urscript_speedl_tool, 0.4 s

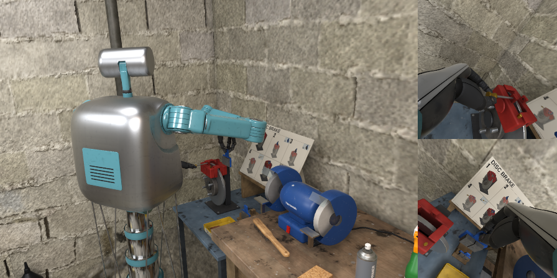R 60 543 1609, 2 100 -3, 89 -1 45, 0, tips 15 38 124, 21 52 126, 4 54 125. L -115 640 1662, 86 31 40, 45 -9 -89, 1, tips 15 -35 124, 16 -57 125, 7 -45 63. Base. Camera 909, -2 29 96, 100 5 0

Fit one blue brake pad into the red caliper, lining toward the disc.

speedl(in_tool([0.216, -0.015, -0.010, 0.01, 0.00, 0.00]), a=5) # right
rq_move(255) # right
set_thumb([0.000, 0.000, 0.000]) # right
set_index([0.000, 0.000, 0.000]) # right
set_middle([0.000, 0.000, 0.000]) # right
speedl(in_tool([0.000, 0.000, 0.000, 0.00, 0.00, 0.00]), a=5) # left
rq_move(255) # left
set_thumb([0.000, 0.000, 0.000]) # left
set_index([0.000, 0.000, 0.000]) # left
set_middle([0.000, 0.000, 0.000]) # left
set_base([0.000, 0.000, 0.000])
